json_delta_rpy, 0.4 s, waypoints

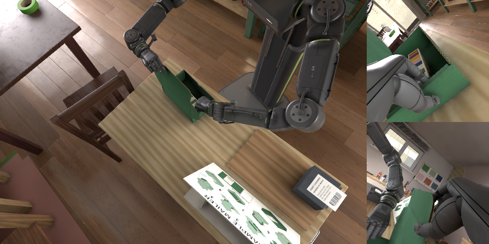R 522 -79 221, -15 77 -62, 8 63 77, 20, tips 12 17 104, 12 63 105, 5 36 62, -8 33 55, -18 33 50. L 441 78 41, 3 -12 -99, -11 99 -12, 2, tips 13 -26 104, 17 -41 104, 6 -39 54, -8 -34 53, -18 -33 48. Base. Camera 698 498 1071, -13 -37 -92, -83 55 -11

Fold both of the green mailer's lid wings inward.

{"right": {"position": {"x": -12.6, "y": -2.1, "z": -6.3}, "rotation": {"roll": 2.4, "pitch": -26.6, "yaw": 1.7}, "thumb": {"thumb_x": 0.1, "thumb_y": -0.2, "thumb_z": 0.0}, "index": {"index_x": 0.0, "index_y": -0.5, "index_z": 0.0}, "middle": {"middle_x": 0.0, "middle_y": 0.1, "middle_z": 0.2}, "little": {"little_x": 0.2, "little_y": 0.0, "little_z": 0.1}}, "left": {"position": {"x": -1.5, "y": 1.5, "z": -10.4}, "rotation": {"roll": -0.1, "pitch": 0.7, "yaw": 0.0}, "grip": 0.00, "thumb": {"thumb_x": 4.9, "thumb_y": -36.4, "thumb_z": -18.8}, "index": {"index_x": 3.5, "index_y": 27.9, "index_z": -20.4}, "middle": {"middle_x": 0.0, "middle_y": 1.3, "middle_z": 0.4}, "ring": {"ring_x": 0.0, "ring_y": 0.2, "ring_z": -2.6}, "little": {"little_x": 0.2, "little_y": 0.0, "little_z": -2.3}}, "base": {"forward": 0.1, "left": 0.1, "turn_left": 0.0}}
